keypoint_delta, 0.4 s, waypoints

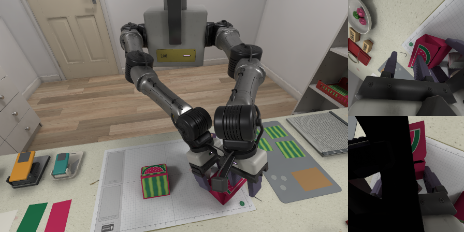R 103 467 262, 34 85 -40, -76 0 -65, 75. L 162 407 207, 24 93 -28, -60 37 70, 41. Base. Camera 492, -2 66 75, 100 3 0

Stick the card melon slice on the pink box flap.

R500500500514500512486500488 L508477508498501503504497497 B500500500
